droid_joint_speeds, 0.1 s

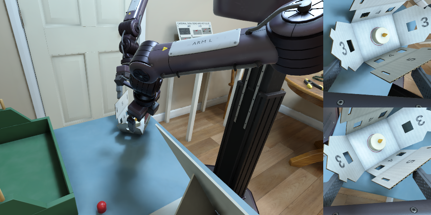R joints 72 61 -122 101 -19 3 -2, 407 -195 90, 15 50 -85, 79 46 41, 109. L joints 52 24 -84 78 -55 -3 77, 409 -36 91, -15 -50 -85, -79 -46 41, 110. Torso joints 858. Base. Camera 628 521 462, -40 -78 -48, -90 43 7

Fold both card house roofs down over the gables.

[-0.04, -0.02, 0.09, 0.00, -0.02, 0.01, 0.27, 0.23, 0.06, -0.07, -0.03, -0.03, -0.06, 0.05, -0.14, 0.23, 0.000, 0.000, 0.000, 0.00]
